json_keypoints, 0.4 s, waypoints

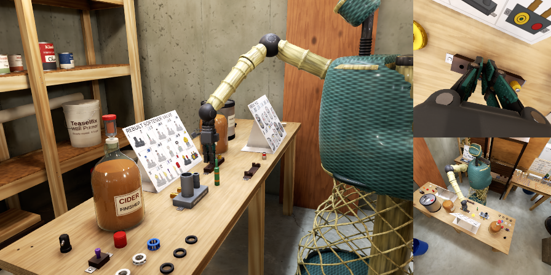R 634 286 48, -1 0 -100, 33 -94 0, 10. Base. Camera -308 1374 564, 64 -72 -27, -76 -65 -4
{"arm": {"points": [635.3, 286.0, 167.5, 629.3, 300.0, 47.5, 639.4, 271.6, 47.5]}, "base": [0.0, 0.0, 0.000]}

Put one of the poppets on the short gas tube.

{"arm": {"points": [634.6, 285.7, 186.5, 629.2, 298.3, 66.5, 638.3, 272.6, 66.5]}}
